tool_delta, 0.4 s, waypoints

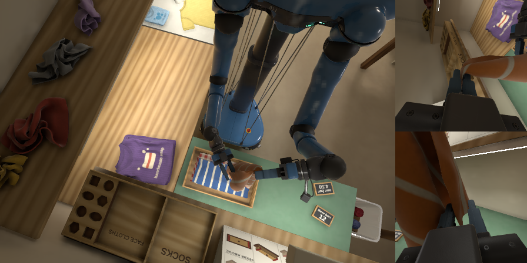R 155 1039 71, 41 5 -91, -91 0 -41, 27. L 213 772 57, -91 40 -9, 40 91 4, 7. Base. Camera 1398, 0 96 27, 100 0 0

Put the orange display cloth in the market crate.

R500495501501499500492 L500500500500500500499 B500500500
